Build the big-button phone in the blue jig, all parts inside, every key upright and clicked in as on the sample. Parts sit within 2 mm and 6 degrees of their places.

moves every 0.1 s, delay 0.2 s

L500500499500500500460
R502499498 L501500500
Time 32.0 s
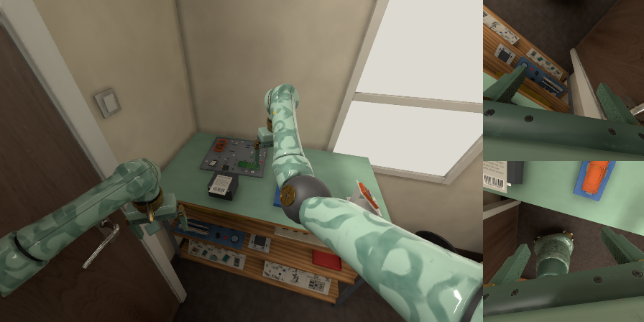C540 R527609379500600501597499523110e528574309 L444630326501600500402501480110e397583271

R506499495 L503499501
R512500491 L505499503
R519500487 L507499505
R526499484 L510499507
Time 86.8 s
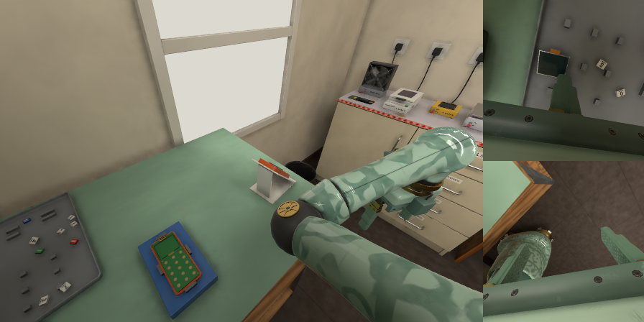C540 R587607320501600501597499523110e523579298 L380612267481596481427499568000e361548212

hold
L501495499500500500540
L502491498500500500540
L503493495500500500540
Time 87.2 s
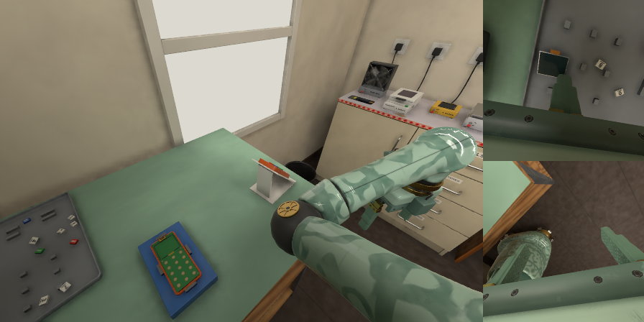C540 R587607320501600501597499523110e523579298 L380612267481596481427499568000e361548212

L504499492500500500521
L503503494
L501505498
hold
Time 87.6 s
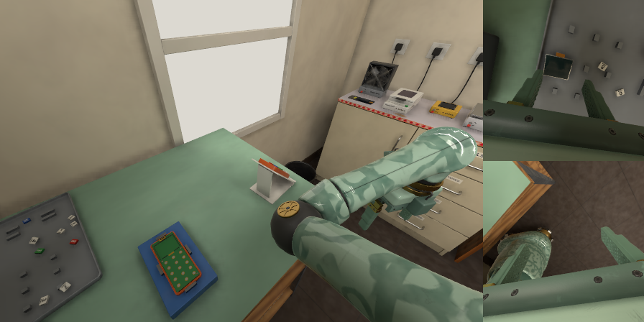C540 R587607320501600501597499523110e523579298 L381610265481596481427499568061e361547210

hold
hold
L498500497500500500460
L496502496500500500460
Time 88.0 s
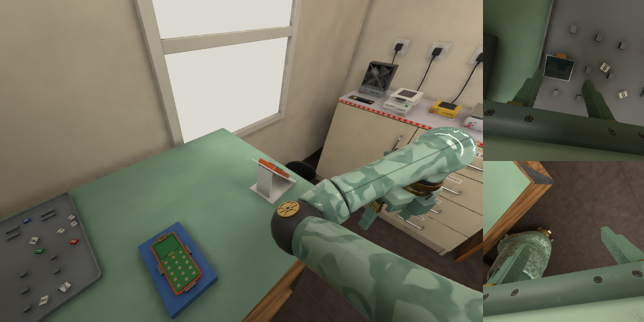C540 R587607320501600501597499523110e523579298 L382611265481596481427499568061e361547210

L497504497500500500460
L499505498500500500479
L500505499
L501504500
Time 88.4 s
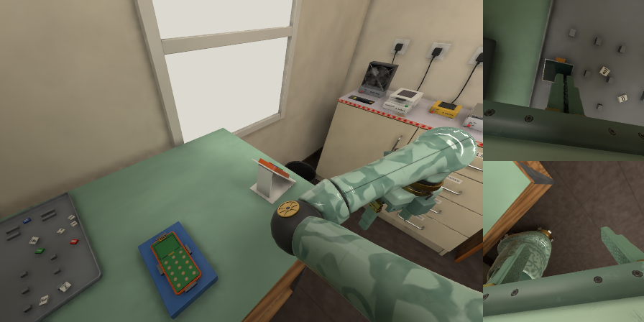C540 R587607320501600501597499523110e523579298 L380612264481596481427499568000e361547209

L500502500
L500501500
L500500501
L500500503
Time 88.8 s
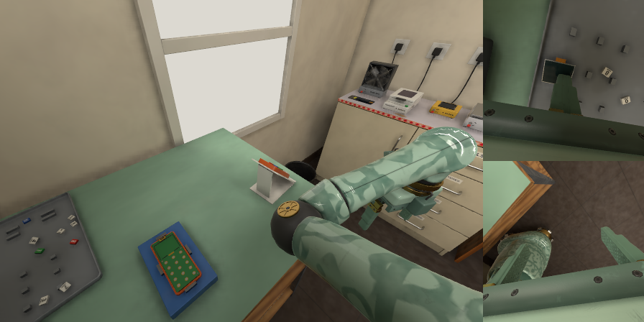C540 R587607320501600501597499523110e523579298 L380614264481596481427499568000e361547209

L500499504
L500499504
L500499503
L500499503
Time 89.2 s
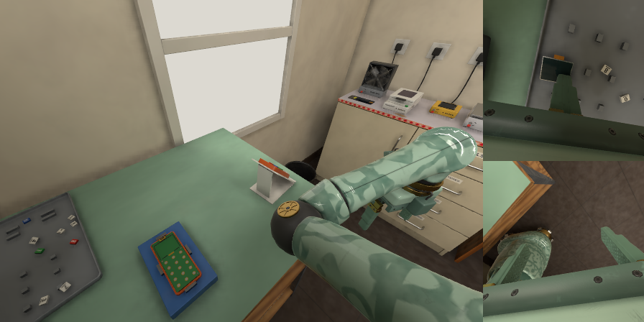C540 R587607320501600501597499523110e523579298 L380614265481596481427499568000e361548210

L500500504
L500500504
L500498502
L500496500
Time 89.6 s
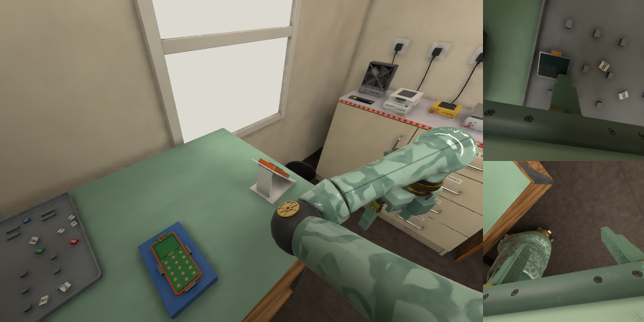C540 R587607320501600501597499523110e523579298 L380614267481596481427499568000e361548212

L500494499
L500494499
L500496500
hold
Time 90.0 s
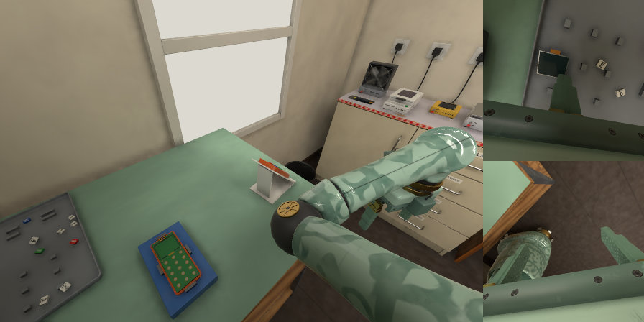C540 R587607320501600501597499523110e523579298 L380612267481596481427499568000e361548212

hold
hold
L501495499500500500540
L502491497500500500540
L503494494500500500540
